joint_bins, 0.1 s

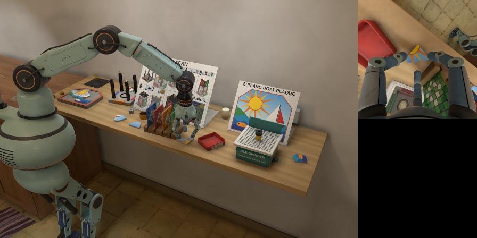R joints 67 57 65 8 55 -163, 227 -598 47, 0 0 -100, -2 100 0, 50, tips 0 -33 146, 29 17 146, -28 17 146. Torso joints 285. Base. Camera -874 -1161 848, 76 41 -51, 47 -88 -2

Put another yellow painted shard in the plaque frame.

128 130 127 128 127 128 90 128 128 128 128 128 128 128 128 128 128 128 128 128
